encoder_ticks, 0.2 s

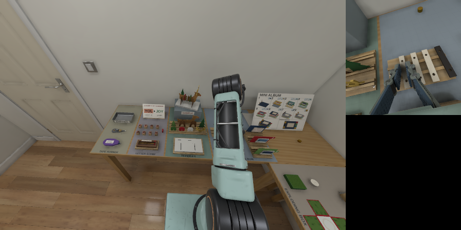R joints 3 62 -28 111 135 45 40, 589 -200 34, 64 0 -76, -1 -100 -1, 15. Torso joints 440. Base. Camera 1 139 779, 71 3 -71, 5 -100 0
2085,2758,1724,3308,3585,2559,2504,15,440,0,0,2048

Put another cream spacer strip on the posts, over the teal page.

2085,2747,1722,3316,3579,2558,2506,9,440,0,0,2048
